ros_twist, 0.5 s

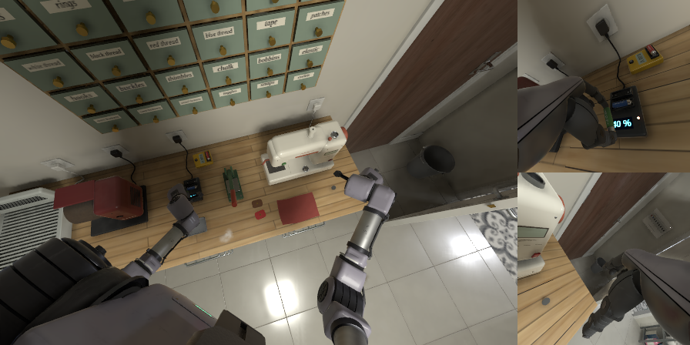R 625 -218 244, 7 -18 -98, 93 -35 13, 96, tips 15 -12 123, 26 105 124, 5 106 125, -16 106 122, -40 102 103. L 240 445 88, 1 1 -100, -37 -93 -1, 28, tips 15 -17 124, 23 -75 126, 5 -44 63, -12 -42 56, -28 -40 52. Base. Camera 209 27 988, 32 18 -93, 49 -87 0

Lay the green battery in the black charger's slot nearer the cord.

right_twist: {linear: {x: 0.000, y: 0.000, z: 0.000}, angular: {x: 0.00, y: 0.00, z: 0.00}}
right_gripper: {position: 0.096}
right_thumb: {thumb_x: 0.000, thumb_y: 0.000, thumb_z: 0.000}
right_index: {index_x: 0.000, index_y: 0.000, index_z: 0.000}
right_middle: {middle_x: 0.000, middle_y: 0.000, middle_z: 0.000}
right_ring: {ring_x: 0.000, ring_y: 0.000, ring_z: 0.000}
right_little: {little_x: 0.000, little_y: 0.000, little_z: 0.000}
left_twist: {linear: {x: 0.067, y: 0.052, z: 0.003}, angular: {x: -0.01, y: 0.00, z: 1.33}}
left_gripper: {position: 0.013}
left_thumb: {thumb_x: 0.000, thumb_y: 0.000, thumb_z: 0.000}
left_index: {index_x: 0.000, index_y: 0.000, index_z: 0.000}
left_middle: {middle_x: 0.000, middle_y: 0.000, middle_z: 0.000}
left_ring: {ring_x: 0.000, ring_y: 0.000, ring_z: 0.000}
left_little: {little_x: 0.000, little_y: 0.000, little_z: 0.000}
cmd_vel: {linear: {x: 0.000, y: 0.000}, angular: {z: 0.000}}
